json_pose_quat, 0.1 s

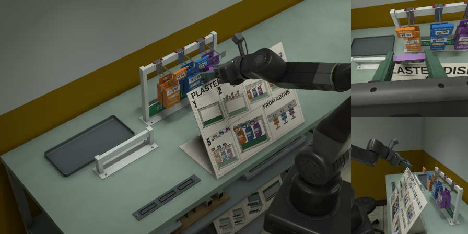R 450 -52 310, 84 -15 -52, -24 -96 -11, 49. Base. Camera -143 1178 1363, 37 -64 -67, -87 -49 -2
{"arm": {"position": [0.450, -0.052, 0.310], "rotation": [0.013, 0.862, -0.133, 0.489], "gripper": 0.049}, "base": [0.000, 0.000, 0.000]}

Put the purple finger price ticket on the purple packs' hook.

{"arm": {"position": [0.465, -0.116, 0.316], "rotation": [0.049, 0.872, -0.146, 0.465], "gripper": 0.040}}
